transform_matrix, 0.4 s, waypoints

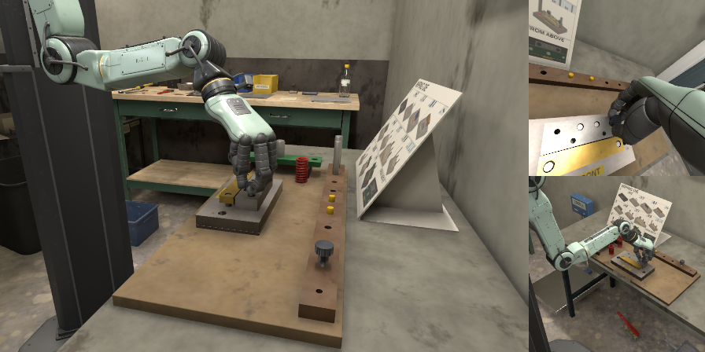R 494 342 94, 0 1 -100, 96 26 1, 11, tips 10 40 147, 33 67 149, 6 73 149, -13 51 68. Base. Camera 1065 106 321, -86 39 -33, 41 91 2
matrix: -0.265 0.964 0.003 0.494 0.964 0.265 0.013 0.342 0.012 0.007 -1.000 0.094; gripper: 0.011; thumb: 0.010 0.040 0.147; index: 0.033 0.067 0.149; middle: 0.006 0.073 0.149; ring: -0.013 0.051 0.068
base: 0.000 0.000 0.000

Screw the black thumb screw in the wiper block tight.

matrix: -0.020 1.000 0.003 0.497 1.000 0.020 -0.001 0.339 -0.001 0.003 -1.000 0.096; gripper: 0.000; thumb: 0.032 0.079 0.129; index: 0.027 0.050 0.141; middle: 0.006 0.052 0.139
